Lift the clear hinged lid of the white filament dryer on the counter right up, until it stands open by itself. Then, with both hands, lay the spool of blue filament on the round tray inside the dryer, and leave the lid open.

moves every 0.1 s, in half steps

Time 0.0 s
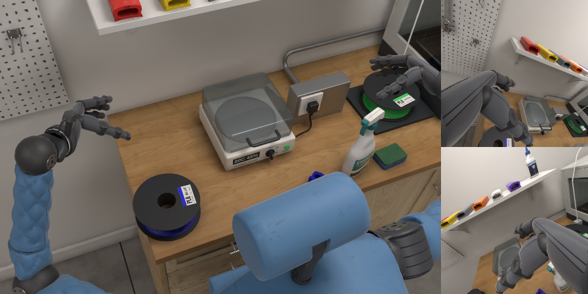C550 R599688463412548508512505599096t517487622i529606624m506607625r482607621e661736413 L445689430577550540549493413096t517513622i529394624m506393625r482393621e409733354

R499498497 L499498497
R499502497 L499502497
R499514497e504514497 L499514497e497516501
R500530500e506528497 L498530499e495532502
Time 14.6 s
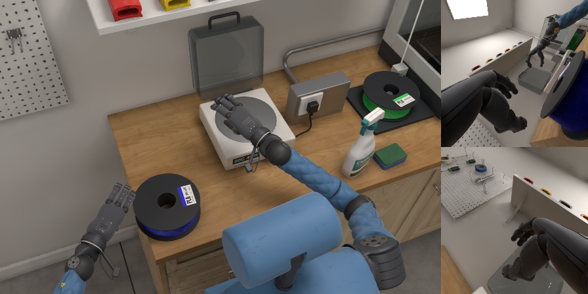C550 R506760498447543574454413517054t516511623i527582624m506582625r484582621e608793436 L437778433508548587452579462054t517488624i527418625m506417624r484418621e406775307

R484536406513498498500
R482534405512502500500
R482532405510506499500
R482532405509506496500e474554440
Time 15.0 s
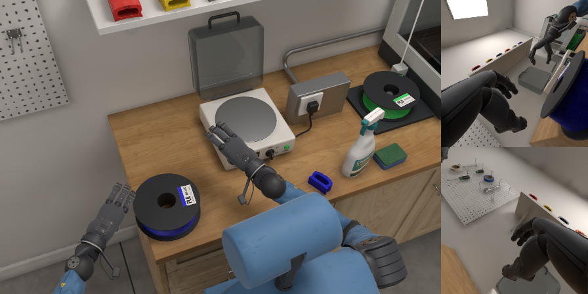C550 R501768478450537578453413511054t516511623i527582624m506582625r484582621e604808423 L437778433508548587452579462054t517488624i527418625m506417624r484418621e406775307

R482530405506508494500e471548441
R482528405504510493500e463544438
R481526407502510492500e459538438
R481524414499510490500e459530443
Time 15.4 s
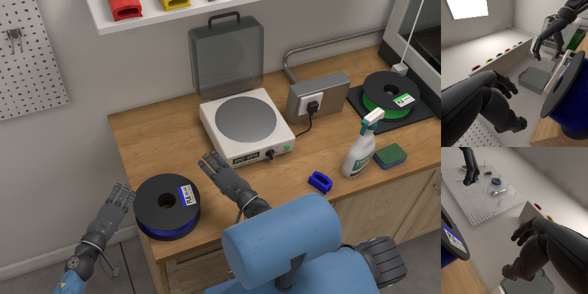C550 R497775458458538582449415512054t516511623i527582624m506582625r484582621e597818409 L437778433508548587452579462054t517488624i527418625m506417624r484418621e405775308

R482520421497510489500e459522450
R487516433495508488500
R490510449494506490500
R496504470
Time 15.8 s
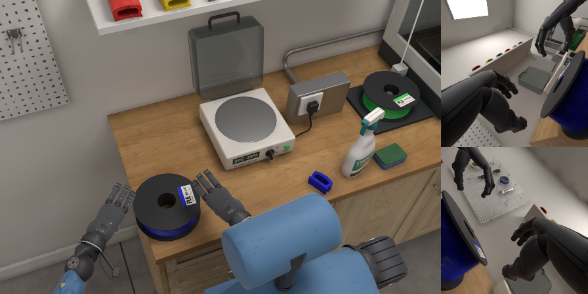C550 R494778444466543583443420518054t516511623i527582624m506582625r484582621e589822399 L437778433508548588452579462054t517488624i527418625m506417624r484418621e405775308

R499500490
R501498498500500500500
R503498499
R503502499t500504501i500497501m500497500r500497500 L503500499t500496500i500503500m500502500r500503500
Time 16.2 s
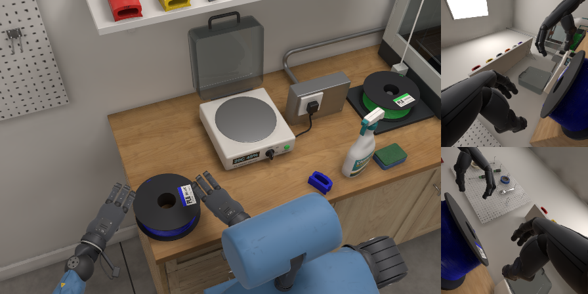C550 R494779444466543583443420518054t516511623i527582624m506582625r484582621e588822398 L437778433508548588452579462054t517488624i527418625m506418624r484418621e405775308

R502516501t500506501i499495501m500495500r500495500 L504516500t500494500i500505500m500505500r500505500
R502534505i500495500m500494499 L506534506501500503500r500505500
R500546509t500504500i500495500m500494500r500495500 L510546510t500496500i500505500m500505500r500505500
R497548514t500504500i499494500m500495500r500495500 L512548516t500496500i500505500m500504500r500505500
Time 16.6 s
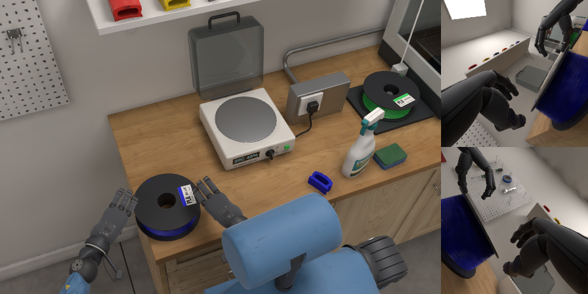C550 R494787446466544583443420518041t517517624i526576625m506575625r485576621e592823396 L438786435508548588451578462042t517482624i526424625m506423624r485424621e408781309

R486540522t500504500m500495500r500495500 L518542526i500505500m500504500r500505500
R473528528t500504500i499494500m500495500r500495500e485494515 L523528536t500496500i500505500m500504500r500505500
R467514530t500505500i499494500m500495500r500495500 L523514540t500496500i500505500m500504500r500505500
R471502527t500505500i499493500m500495500r500495500 L522502538t500496500i500505500m500504500r500505500
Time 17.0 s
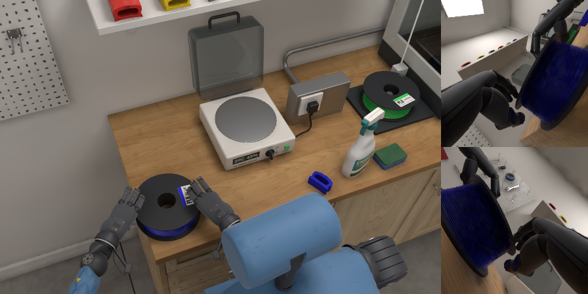C550 R487793452466543583443420518029t517522624i525568625m506568625r485570621e590823397 L442792443508548588451578462031t517478624i526431625m506428624r485431621e410788317

R475496520t500505500i499493500m500495500r500495500 L520496530t500496500i500505500m500504500r500505500
R481496514t500506500i499493500m500495500r500495500 L515496522t500495500i500505500m500504500r500505500
R491496509t500505500i499493500m500495500r500495500 L509498512t500495500i500505500m500504500r500505500
Rt500501500i499493500m500495500r500495500 Lt500501500i500505500m500504500r500505500
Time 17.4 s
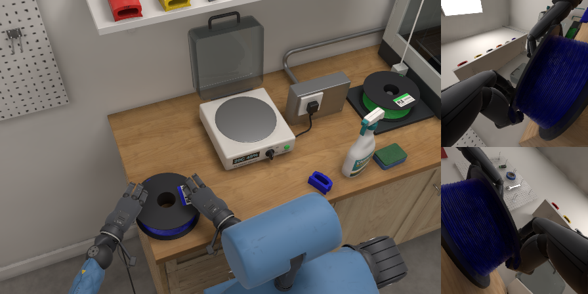C550 R484793455466543583443420518019t516526624i525561626m506562625r486563621e586822399 L444793448507548588451578462023t516475624i525437625m506433624r486437621e410789323

Ri500498499m500495500r500495500 L508494498t501501500i500505500m500504501r500505500
Rm500495500r500495500 Li499505500m500504501r500505500
Ri500499499m500495500r500495500 Li499505500m500505500r500505500
Rm500494500r500495500 Lm500506500r500506500
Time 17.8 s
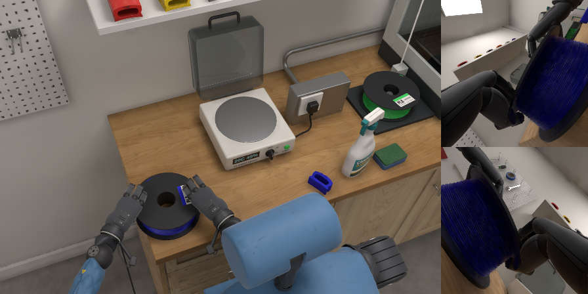C550 R484793455466543583443420518016t516525624i525560625m506556625r487557621e586821399 L445792448508547588451578462021t515478624i524442625m506439625r487443621e410789323

Rm500495500r500495500 Li500500499m500506500r500506500
Rt501509499i500496499m500500499r500495500 Lm500506500
R502488497t502514497i499493498m500500498 L504488497m500506500
R502478497t502517496i499491497m500499498 L504478497t501493499i500502500m500501499
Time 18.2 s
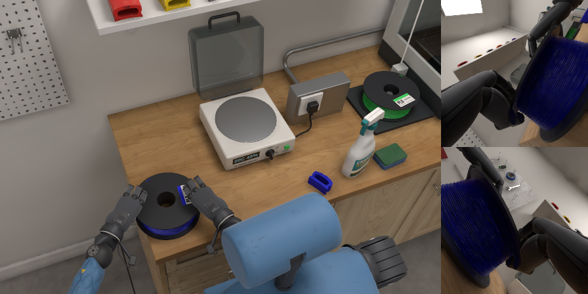C550 R484792455466543583443420518010t516529623i525559625m506553623r487552621e586821399 L444792448508548588451578462018t516479624i525442624m506446625r487448621e410788323

R501464498t502514496m500499499 L506464497t502488498i500505499m500500498
R502454497t501511497 L507454495t502483497i499507498m500501498
R501448494 L507450495t502483497i500506498
R501454494 L506452497t502486497
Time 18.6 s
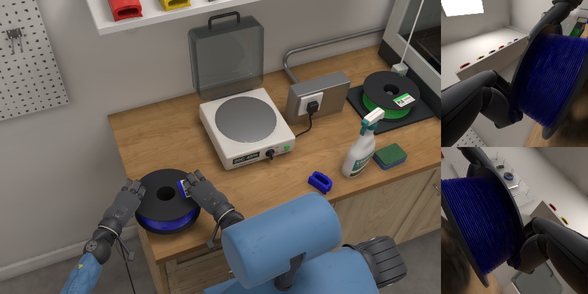C550 R484784456466543583443420518006t516531623i524556624m506552623r487552621e583820402 L444784448508548588451578462009t516472623i524446623m506447623r487448621e406783323

R500468496 L506468497t502488497
L508484498t502489497i500504498
hold
hold
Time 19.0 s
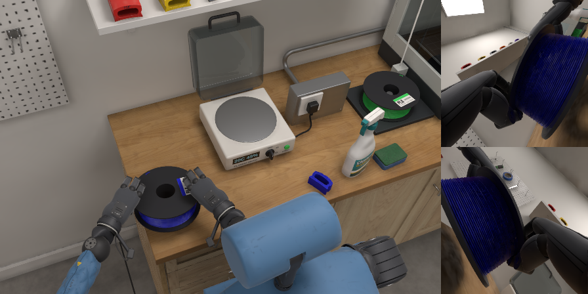C550 R484782456466543583443420518006t516531623i524556624m506552623r487552621e582819404 L444782448508548588451578462008t516471623i524446623m506447623r487448621e405780324

R506478501 L514478503502500501500
R513462510502500501500 L521462512
R518452517503500499500e499482538 L525452516504502500500
R519448520504500500500e501476547 L528446520
